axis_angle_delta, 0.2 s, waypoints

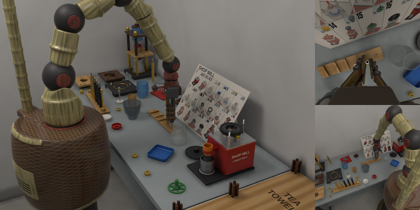R 531 -149 62, 0 0 -100, -60 -80 1, 11. Camera -686 -1222 907, 65 62 -43, 69 -73 -2

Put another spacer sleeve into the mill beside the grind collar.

position: 0.0 -0.3 2.1; rotation: -0.08 -1.00 0.05 0.1; gripper: 0.8
